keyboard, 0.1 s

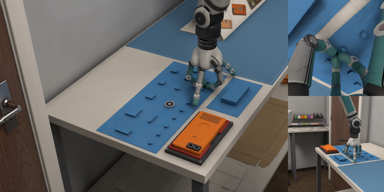R 145 871 1300, -3 100 -3, -77 0 64, 8, tips 0 -12 133, 109 -35 132, 7 10 133, -7 10 133, -112 -36 130. Base. Camera 874, -4 57 82, 100 6 0

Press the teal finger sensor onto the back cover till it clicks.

> r4 x3 index -1 1 1
